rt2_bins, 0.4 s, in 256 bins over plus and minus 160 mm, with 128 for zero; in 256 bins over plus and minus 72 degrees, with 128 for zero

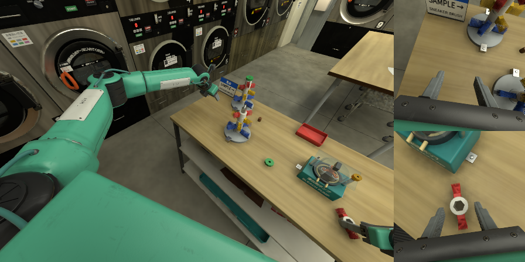R 431 -440 45, 43 16 -89, 33 -94 -1, 58. L 821 222 143, 51 -20 -83, -37 -93 0, 58. Base. Camera 127 29 651, 61 26 -75, 39 -92 0

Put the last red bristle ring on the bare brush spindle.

0 133 130 111 128 128 128 121 128 128 128 128 128 128 121 128 128 128
